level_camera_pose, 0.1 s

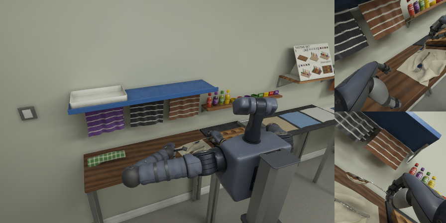R 297 869 1277, -38 62 69, -29 -79 54, 0, tips 15 42 123, 20 54 124, 4 55 124, -13 55 122, -29 55 109. L 38 884 1110, 21 91 36, 11 34 -93, 85, tips 15 3 125, 24 -97 126, 6 -97 126, -10 -40 66, -22 -39 59. Base. Camera 1816, 0 45 89, 100 1 0
R574717569462562569471421554000t500500500i500500500m500500500r500500500l500500500 L510721527521591536511534407085t500500500i500500500m500500500r500500500l500500500 B500500500

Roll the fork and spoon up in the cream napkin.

R573718569462562569470422554000t500513495i500489496m500499499r500498499l501500500 L510721528
